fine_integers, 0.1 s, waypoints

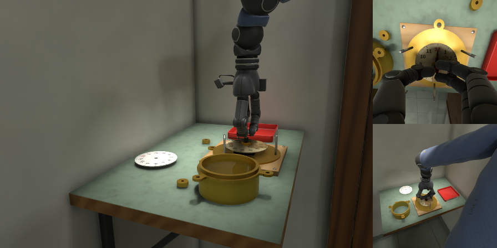R 682 -12 66, 0 1 -100, 72 -70 0, 0, tips 0 -11 157, 15 10 160, -15 11 161. Base. Camera 41 374 279, 92 -31 -23, -33 -94 -3
68175,-1170,6642,-28882,-12232,-39,0,0,-1095,15738,1517,1045,16040,-1517,1065,16057,0,0,0

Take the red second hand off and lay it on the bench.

68126,-1228,7936,-28889,-12232,-36,0,0,-961,15675,1517,760,15862,-1517,754,15859,-5,7,4
